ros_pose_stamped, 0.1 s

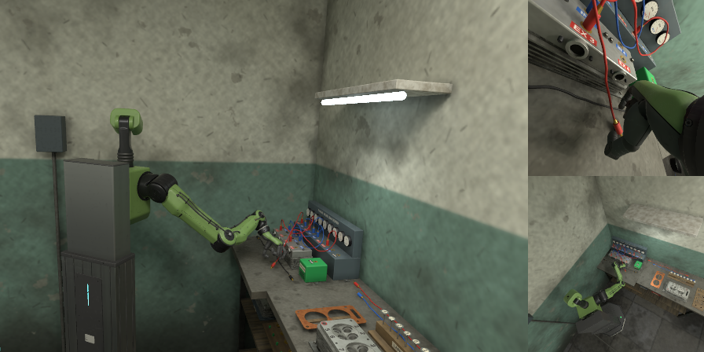R 421 -571 828, -27 -4 -96, 6 -100 2, 31, tips 16 15 109, 16 78 108, 6 44 74, -10 40 66. Base. Camera -1133 -1007 1513, 94 31 -16, 32 -95 5
pose: {position: {x: 0.4211, y: -0.5707, z: 0.8276}, orientation: {x: 0.990, y: 0.029, z: -0.137, w: 0.016}}
gripper: {position: 0.0309}
thumb: {thumb_x: 0.0157, thumb_y: 0.0150, thumb_z: 0.1085}
index: {index_x: 0.0162, index_y: 0.0782, index_z: 0.1084}
middle: {middle_x: 0.0059, middle_y: 0.0436, middle_z: 0.0742}
ring: {ring_x: -0.0099, ring_y: 0.0404, ring_z: 0.0658}
base: {forward: 0.0000, left: 0.0000, turn_left: 0.000}

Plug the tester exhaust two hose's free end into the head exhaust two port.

pose: {position: {x: 0.4082, y: -0.5752, z: 0.8353}, orientation: {x: 0.990, y: -0.022, z: -0.139, w: 0.019}}
gripper: {position: 0.0285}
thumb: {thumb_x: 0.0157, thumb_y: 0.0179, thumb_z: 0.1086}
index: {index_x: 0.0162, index_y: 0.0752, index_z: 0.1075}
middle: {middle_x: 0.0057, middle_y: 0.0439, middle_z: 0.0742}
ring: {ring_x: -0.0099, ring_y: 0.0400, ring_z: 0.0654}
